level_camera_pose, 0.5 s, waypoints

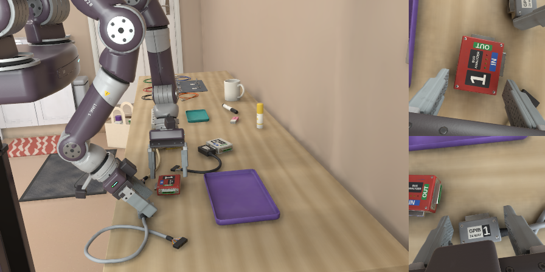R -158 462 817, 63 76 16, 25 0 -97, 76. L -118 459 960, 1 91 -42, -100 0 -2, 78. Camera 491, -1 34 94, 100 4 0
R461616454563576516525500403076 L471615490501591458400500498078

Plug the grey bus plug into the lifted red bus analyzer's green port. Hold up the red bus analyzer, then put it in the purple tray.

L471618490501591458400501498078
